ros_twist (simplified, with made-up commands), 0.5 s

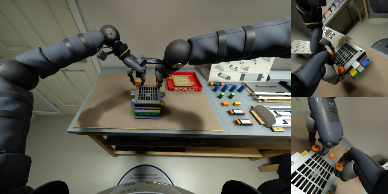R 503 -65 151, 0 0 -100, 100 9 0, 10, tips 14 29 124, 15 64 125, 7 44 64, -10 43 57, -22 42 52. L 506 38 152, 0 0 -100, 27 96 0, 10, tips 17 -28 124, 15 -63 125, 6 -45 63, -10 -43 56, -22 -42 51. Base. Head 0 48. Camera 129 1 466, 67 0 -74, 0 -100 0

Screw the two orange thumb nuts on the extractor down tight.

right_twist: {linear: {x: 0.000, y: 0.001, z: -0.001}, angular: {x: 0.00, y: 0.00, z: -1.75}}
right_gripper: {position: 0.000}
right_thumb: {thumb_x: -0.002, thumb_y: -0.009, thumb_z: 0.003}
right_index: {index_x: -0.001, index_y: 0.011, index_z: 0.005}
right_middle: {middle_x: 0.000, middle_y: 0.002, middle_z: -0.001}
right_ring: {ring_x: 0.000, ring_y: 0.000, ring_z: 0.000}
right_little: {little_x: 0.000, little_y: 0.002, little_z: 0.000}
left_twist: {linear: {x: 0.000, y: 0.000, z: 0.000}, angular: {x: 0.00, y: 0.00, z: -1.75}}
left_gripper: {position: 0.000}
left_thumb: {thumb_x: 0.004, thumb_y: 0.013, thumb_z: 0.004}
left_index: {index_x: 0.000, index_y: -0.011, index_z: 0.003}
left_middle: {middle_x: 0.000, middle_y: 0.000, middle_z: 0.000}
left_ring: {ring_x: 0.000, ring_y: 0.000, ring_z: 0.000}
left_little: {little_x: 0.000, little_y: 0.000, little_z: 0.000}
cmd_vel: {linear: {x: 0.000, y: 0.000}, angular: {z: 0.000}}
head: {pan: 0.00, tilt: 0.00}
